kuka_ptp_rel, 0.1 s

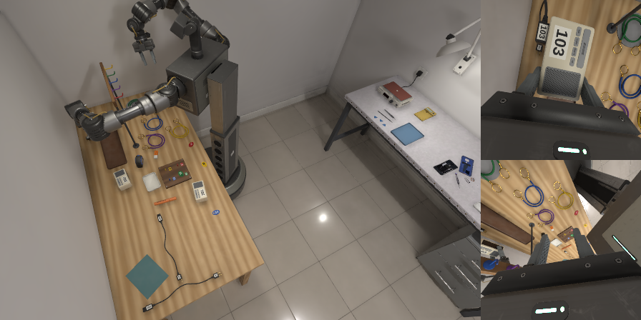R joints 125 0 -89 96 -67 51 76, 357 69 464, -31 17 -93, -80 -58 16, 46. L joints 94 72 -104 94 -52 6 -100, 556 489 198, 40 -26 -88, -55 -84 0, 70. Torso joints 787. Base. Camera -741 1003 1450, 25 -50 -83, -87 -48 3

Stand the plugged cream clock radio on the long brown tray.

L: PTP_REL {A1 -1.78, A2 -2.01, A3 -0.06, A4 -0.49, A5 1.77, A6 -1.26, A7 1.04}
L: GRIP(59.8)
